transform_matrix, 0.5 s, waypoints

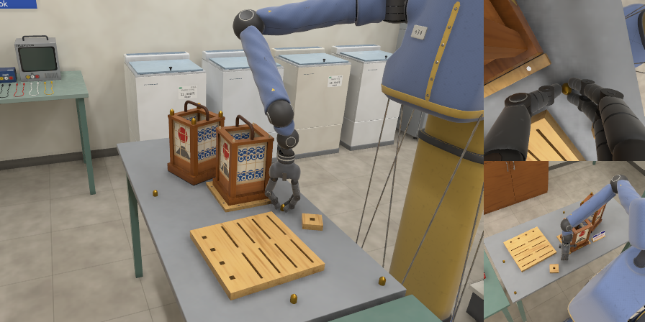R 578 -156 825, 0 1 -100, -83 56 0, 10, tips 0 -16 177, 15 16 178, -15 16 178. Base. Camera 1362 958 1620, -43 -80 -42, -89 46 4
matrix: -0.561 -0.828 0.004 0.578 -0.828 0.561 0.008 -0.156 -0.009 0.001 -1.000 0.825; gripper: 0.010; thumb: 0.000 -0.016 0.177; index: 0.015 0.016 0.178; middle: -0.015 0.016 0.178
base: 0.000 0.000 0.000

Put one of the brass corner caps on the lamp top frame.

matrix: -0.561 -0.828 0.004 0.578 -0.828 0.561 0.009 -0.156 -0.009 0.002 -1.000 0.825; gripper: 0.000; thumb: 0.000 -0.008 0.174; index: 0.015 0.011 0.176; middle: -0.015 0.011 0.176
